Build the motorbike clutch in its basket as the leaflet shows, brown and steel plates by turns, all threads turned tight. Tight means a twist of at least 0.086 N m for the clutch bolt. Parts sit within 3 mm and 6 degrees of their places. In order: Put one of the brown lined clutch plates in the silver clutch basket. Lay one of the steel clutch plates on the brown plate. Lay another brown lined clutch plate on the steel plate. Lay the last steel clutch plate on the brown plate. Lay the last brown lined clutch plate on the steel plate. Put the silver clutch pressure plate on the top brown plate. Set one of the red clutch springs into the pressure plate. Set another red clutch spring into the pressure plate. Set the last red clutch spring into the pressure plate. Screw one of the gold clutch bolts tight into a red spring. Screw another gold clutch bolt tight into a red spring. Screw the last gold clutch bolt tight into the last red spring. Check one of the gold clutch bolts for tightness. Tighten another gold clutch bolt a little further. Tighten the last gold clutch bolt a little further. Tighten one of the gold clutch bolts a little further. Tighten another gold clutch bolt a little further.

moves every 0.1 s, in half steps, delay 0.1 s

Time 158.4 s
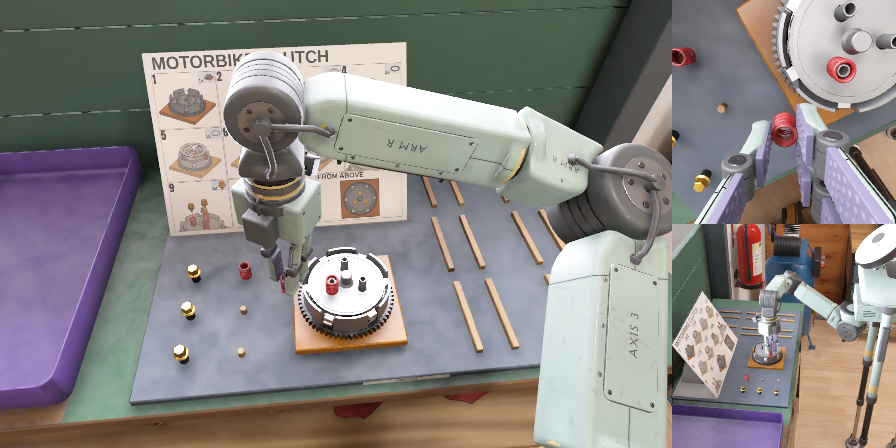C546 R484611338499600500591500458017e571576330

R575488554
R559504543e543498478
R537520528e533492480
R520524514e519496488
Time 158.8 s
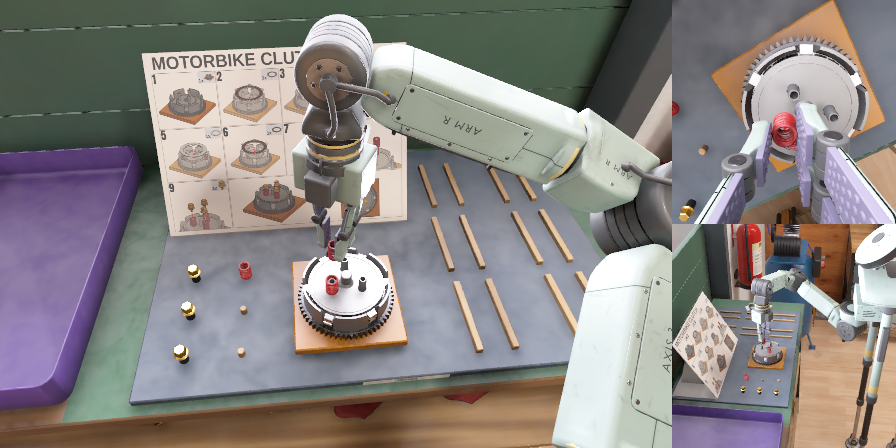C546 R499609348499600500591500458017e581577326

R507514506
hold
hold
hold
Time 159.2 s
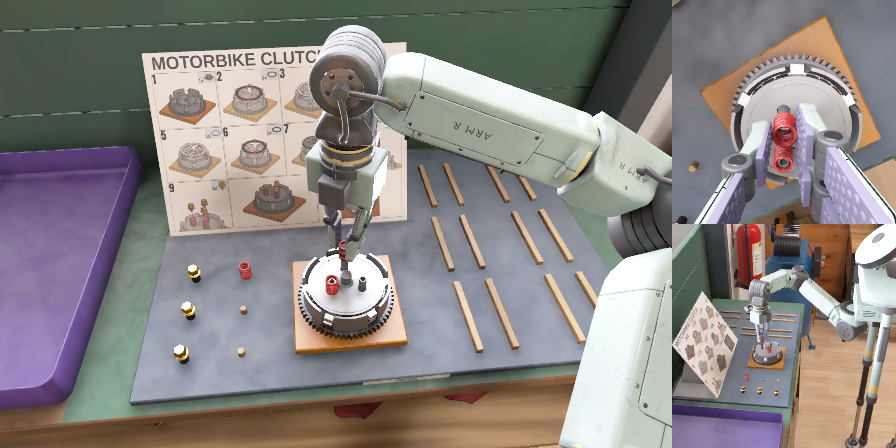C546 R502612350500600500591500458017e584577325

R498508500
R498516502
R500524502
R500526500
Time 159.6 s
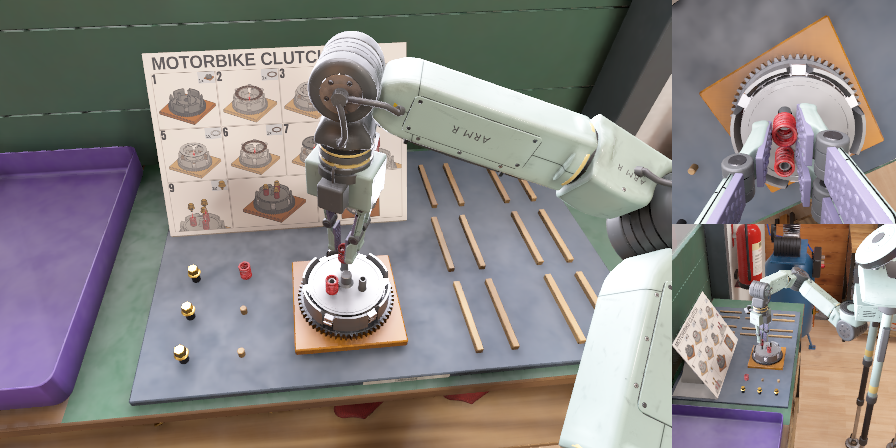C546 R501614351500600500591500458017e584578325

R500526498
R500522500
R500514500
hold
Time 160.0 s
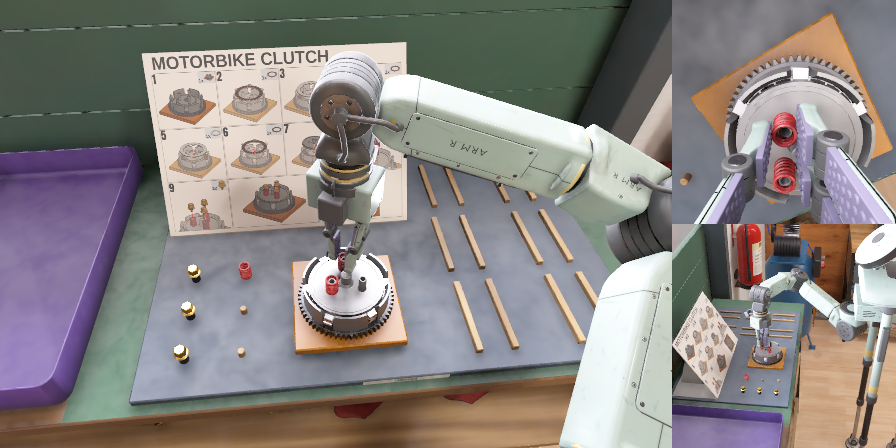C546 R501619351500600500591500458017e585580325

hold
R500500500
R500500500500500500510
R500500500500500500507
hold
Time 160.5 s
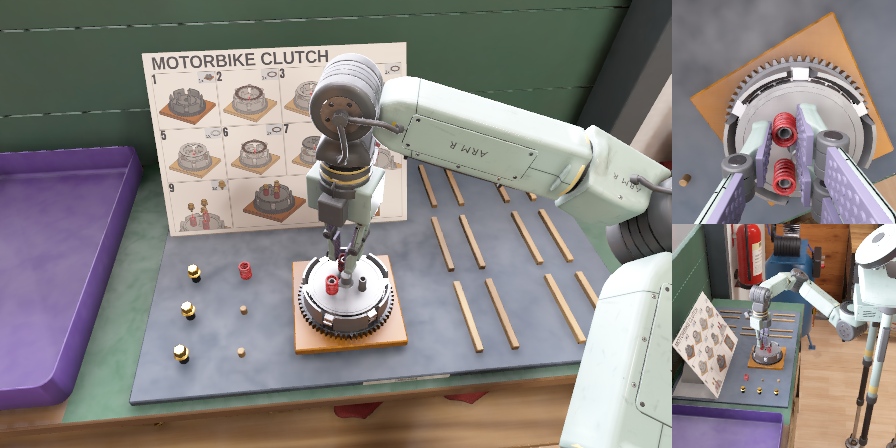C546 R501619351500600500591500458019e585580325

hold
R500496500
R496480501
R487464503
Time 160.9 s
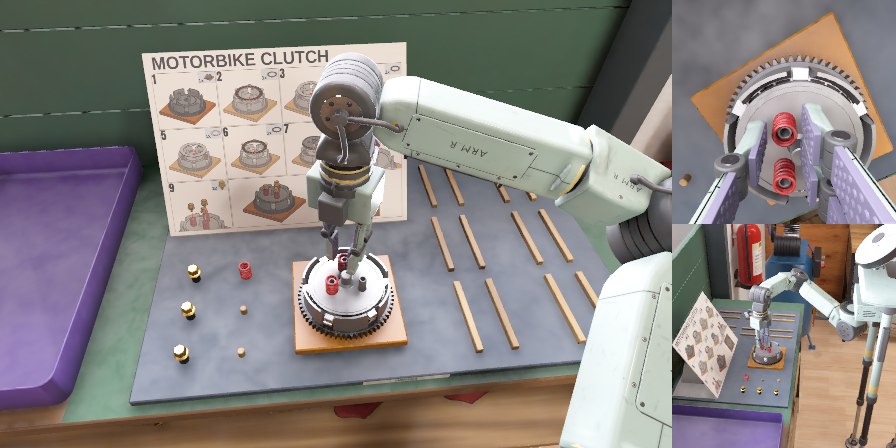C546 R501618351500600500591500458024e585580325

R458466508
R426482513
R407506517
R402522519
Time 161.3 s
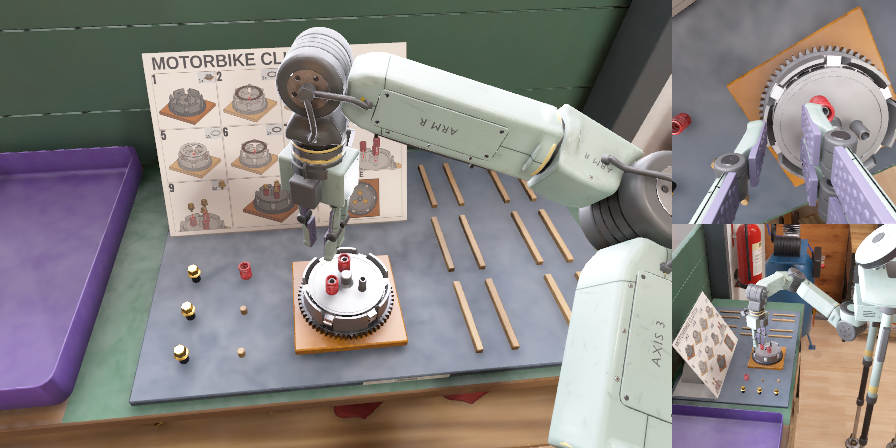C546 R491613353500600500591500458024e577576328

R404532519e413512533
R407534517e419518528
R413538517
R426540513
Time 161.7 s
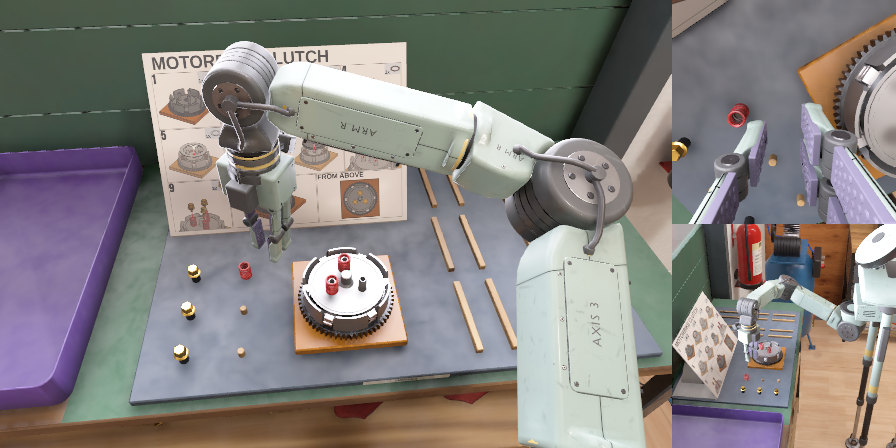C546 R471619356500600499591499458024e559577334

R449540510
R470538506
R487524503
hold
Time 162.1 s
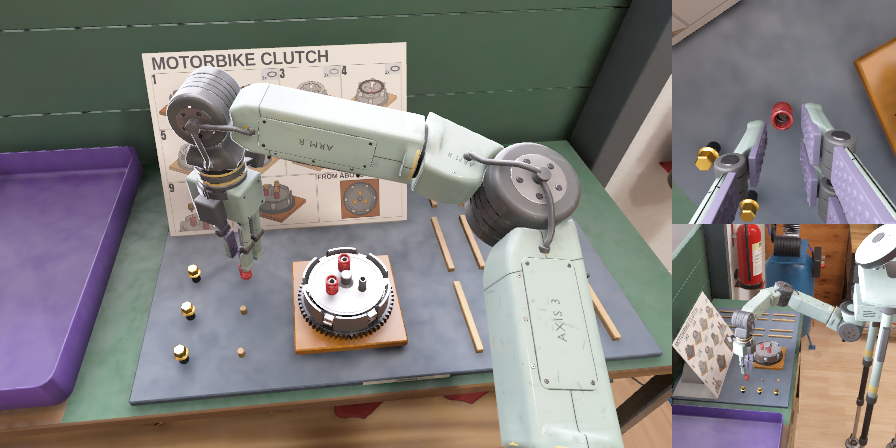C546 R462627358500600500591500458024e548581337

hold
hold
R500514502
R500528502
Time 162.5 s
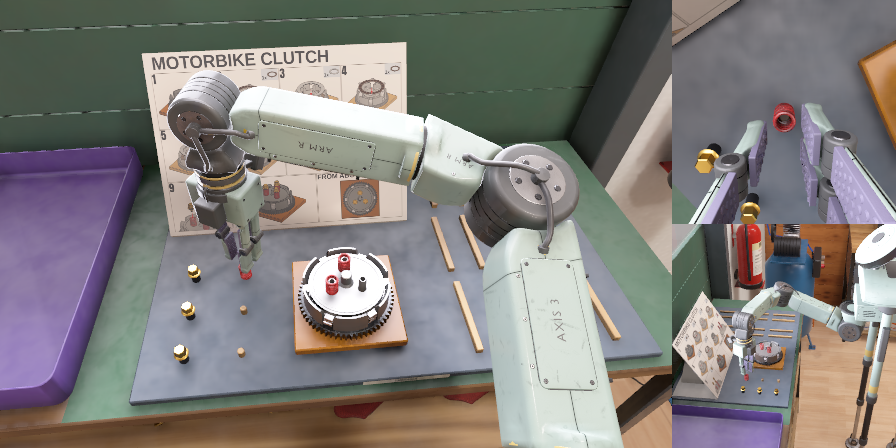C546 R462627358500600500591500458024e548581337

R500532500
R500522500
hold
R502504500
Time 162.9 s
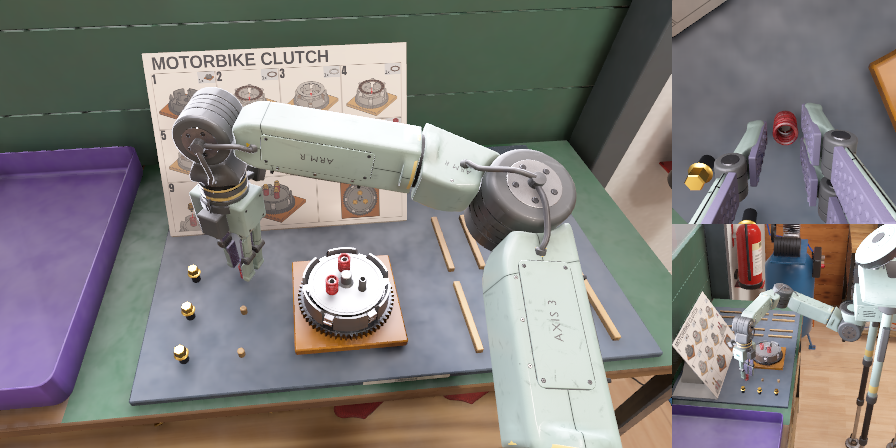C546 R462633358500600500591500458024e549583338

hold
R500500500
R500500500500500500488
R500500500
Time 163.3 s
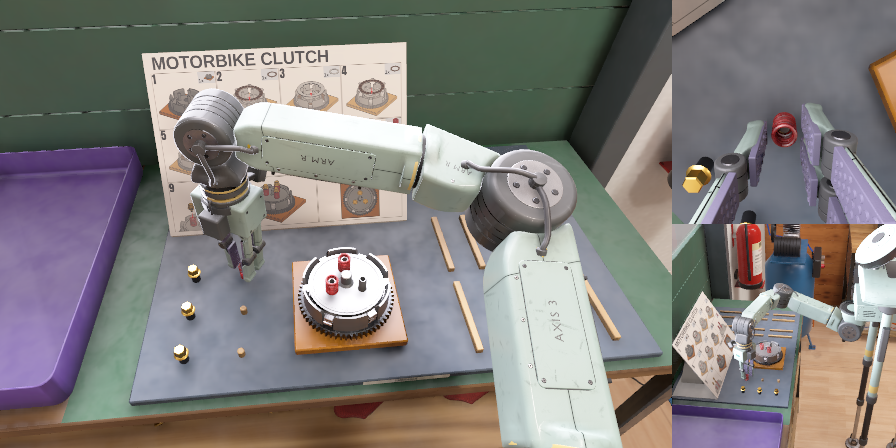C546 R462633358500600500591500458024e549584338

hold
hold
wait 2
R500496500
R500478500
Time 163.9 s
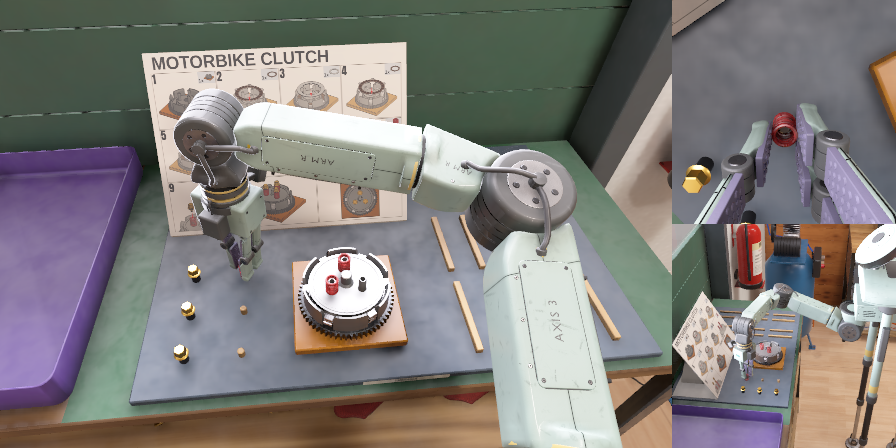C546 R462633358500600500591500458017e549584338

R502458498
R520436492
R542426484
R566430477
